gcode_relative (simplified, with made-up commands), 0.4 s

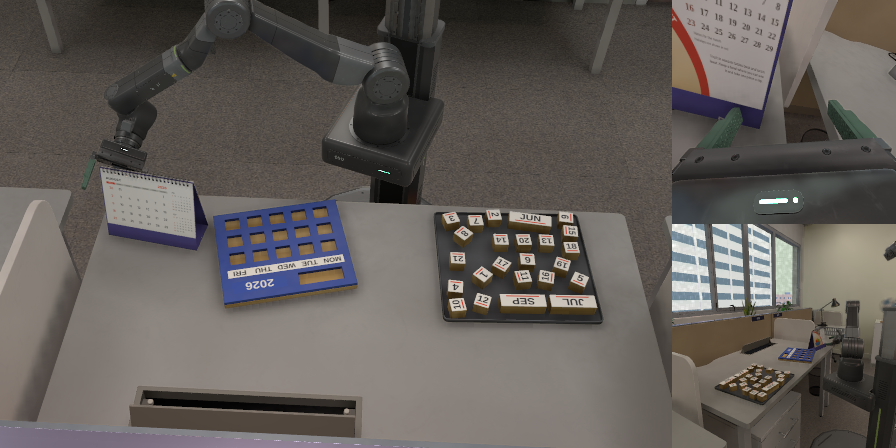R 585 -502 52, 93 16 -34, 29 -89 35, 110. Base. Camera 1607 509 1448, -61 -25 -75, -39 92 1

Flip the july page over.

G91 G1 X5.8 Y1.0 Z1.7 A0.0 B0.0 C0.5 S109.9
